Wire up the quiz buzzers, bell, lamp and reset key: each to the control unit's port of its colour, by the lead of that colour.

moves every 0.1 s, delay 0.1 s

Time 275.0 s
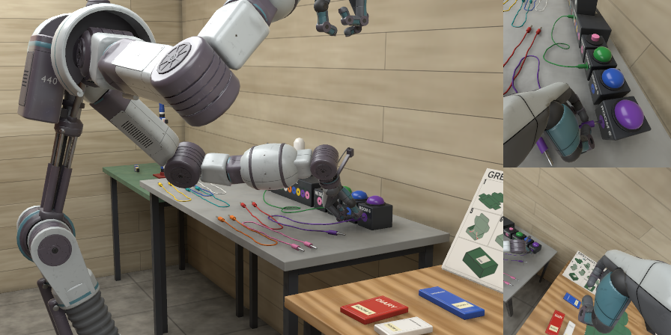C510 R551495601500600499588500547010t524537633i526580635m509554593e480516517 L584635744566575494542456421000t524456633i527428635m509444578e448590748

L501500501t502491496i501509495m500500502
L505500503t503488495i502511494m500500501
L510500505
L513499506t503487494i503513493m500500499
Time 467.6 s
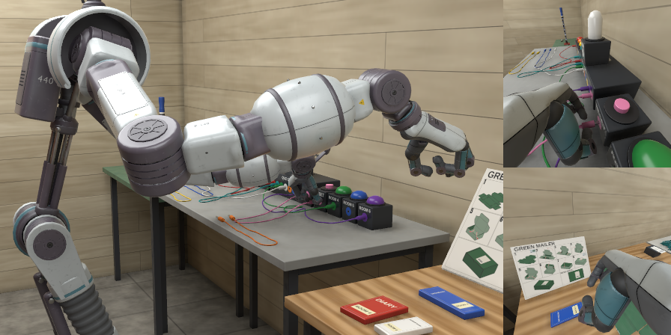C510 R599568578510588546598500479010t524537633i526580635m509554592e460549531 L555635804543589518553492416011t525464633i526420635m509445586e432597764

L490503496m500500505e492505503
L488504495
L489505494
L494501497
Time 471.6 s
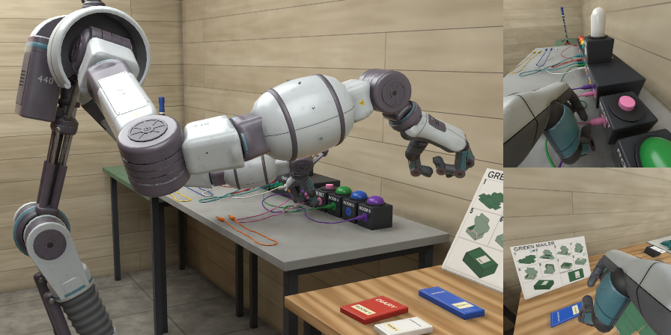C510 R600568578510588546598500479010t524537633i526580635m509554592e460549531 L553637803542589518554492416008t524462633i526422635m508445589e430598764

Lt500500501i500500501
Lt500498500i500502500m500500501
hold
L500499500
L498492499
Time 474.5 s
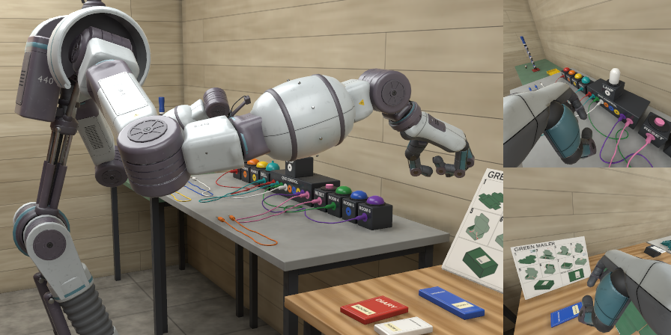C510 R599567578510588546598500479010t524537633i526580635m509554592e460549532 L497588812546589497496499400010t525463633i526420635m509445593e370597804

L460466516500517500500e449475527
L461466515501516500500e450473524
L463469515500515500500e452473521
L471475512500512499500
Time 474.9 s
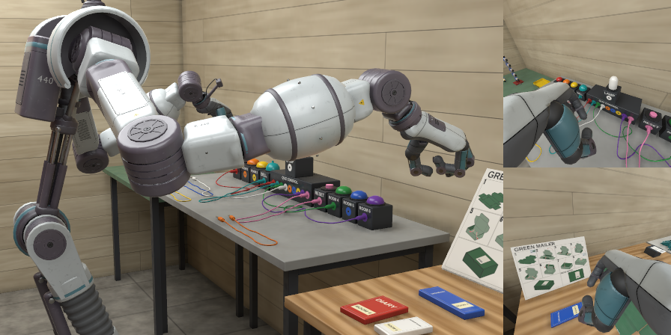C510 R599568578510588546598500479010t524537633i526580635m509554592e460549532 L481574818545589488472500404010t525463633i526420635m509445593e349586814

L479482509500509499500
L490490505500505500500
hold
hold
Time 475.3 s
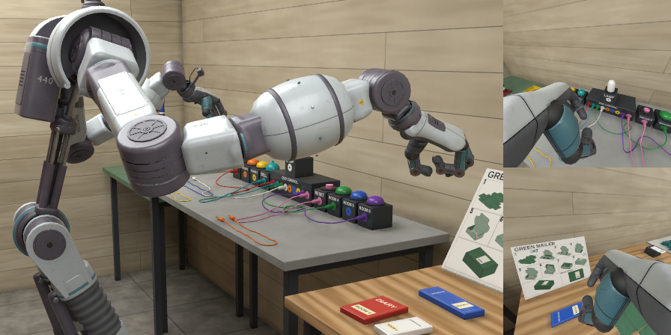C510 R599567578510588546598500479010t524537633i526580635m509554592e460549531 L473567821544588483462501408010t525463633i526420635m509445593e342582817

hold
hold
L499500500 B500501500
B500505500
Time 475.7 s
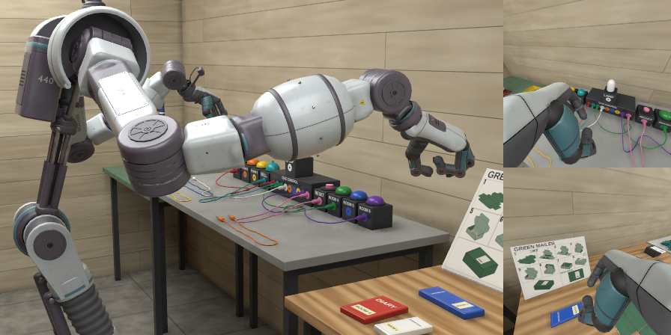C510 R600568578510588546598500479010t524537633i526580635m509554592e460549531 L473567821544588483462501408010t525463633i526420635m509445593e342582817

B500509500
B500514500
B500518500
B500521500
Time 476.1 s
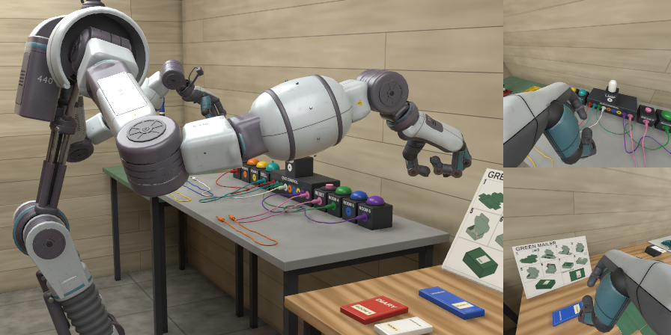C510 R598568582510588546598500479010t524537633i526580635m509554592e457549536 L471567824543588483462501407010t525463633i526420635m509445593e339582821

B500524500
B500527500
B500530500
B500533500
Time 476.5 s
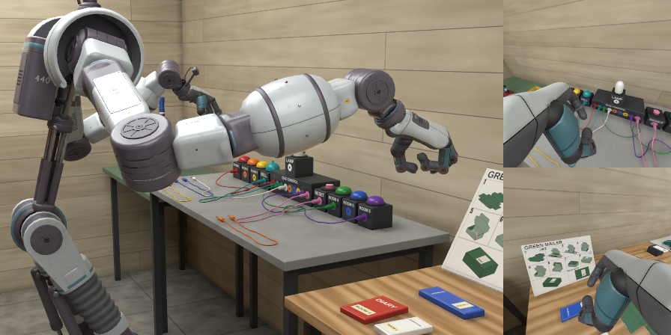C510 R594568590510588546598500479010t524537633i526580635m509554592e454549543 L467567832544588483462501407010t525463633i526420635m509445593e335582828

B500535500
B500537500
B499538499
B499539499
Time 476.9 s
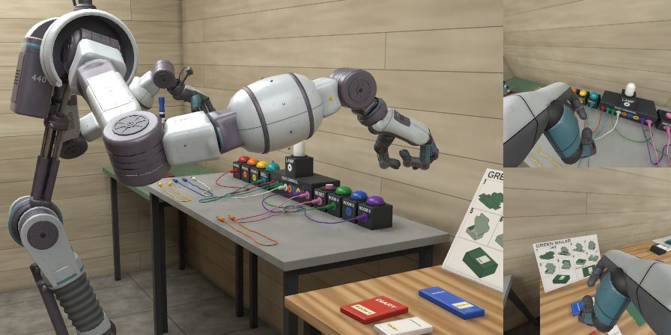C510 R586568604510588546598500479010t524537633i526580635m509554592e445549559 L460567847544588483462501407010t525463633i526420635m509445593e327582845

B500540500
B500540500
B500540500
B500540500
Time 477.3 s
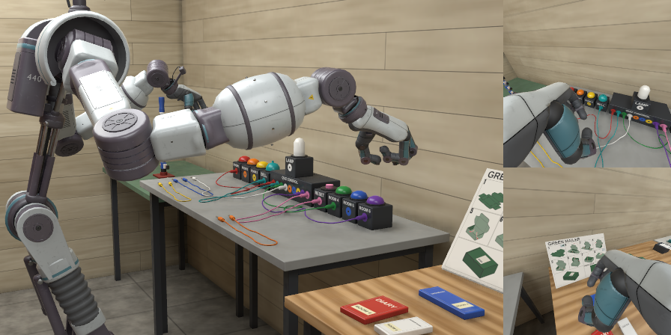C510 R579568617510588546598500479010t524537633i526580635m509554592e439549570 L453567859544588483462501408010t525463633i526420635m509445593e321582856

B500539500
B500538500
B500536500
B500533500
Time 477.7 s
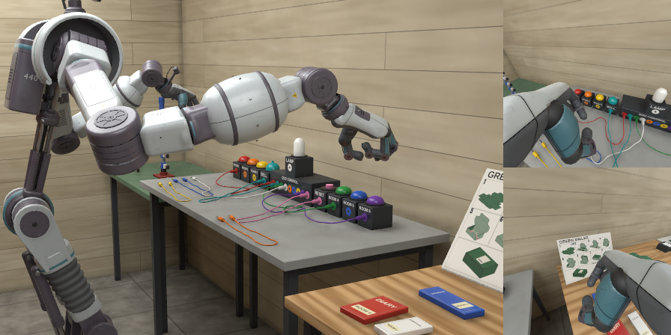C510 R570567633510588546598500478010t524537633i526580635m509554592e430549588 L444567875544588483462501408010t525463633i526420635m509445593e312582873

B500531500
B500528500
B500525500
B500522500
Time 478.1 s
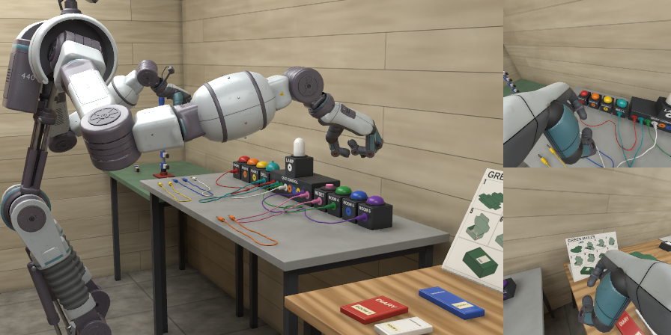C510 R564567644510588546598500478010t524537633i526580635m509554592e424549599 L438567887544588482462500408010t525463633i526420635m509445593e306582884

B500519500
B500515500
B500511500
B500507500
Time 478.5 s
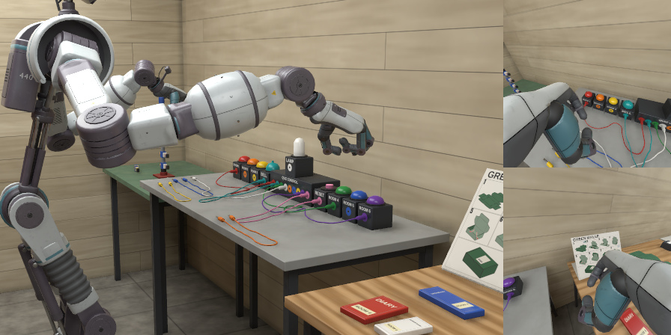C510 R561567650510588546598500478010t524537633i526580635m509554592e421549604 L435567893544588482462500408010t525463633i526420635m509445593e304582889

hold
hold
hold
R500501500
